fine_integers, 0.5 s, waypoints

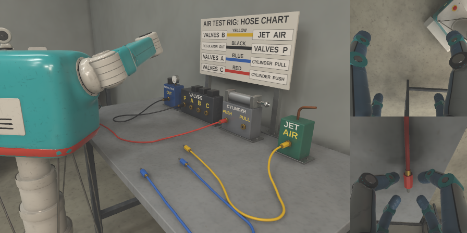R 370 -33 39, 12 14 -98, -8 99 13, 40, tips 0 -27 123, 27 0 123, 0 27 123, -27 0 123. L 369 328 171, 0 0 -100, 0 -100 0, 126, tips 0 73 123, 73 0 123, 0 -73 123, -73 0 123. Base. Camera -704 -583 385, 94 12 -31, 13 -99 -1
37022,-3296,3945,-1036,30106,2109,4045,0,-2697,12318,2698,0,12295,0,2688,12306,-2654,0,12299,36905,32774,17066,-31377,-49,0,12610,0,7273,12311,7280,0,12308,0,-7279,12309,-7280,0,12308,0,0,0

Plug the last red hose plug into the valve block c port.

36783,-3623,1115,-1430,30115,2134,3022,0,-2197,12318,2145,0,12294,0,2188,12306,-2154,0,12299,36915,32807,17054,-31378,-51,-2,12610,0,7273,12311,7280,0,12308,0,-7279,12309,-7281,0,12308,22,0,0
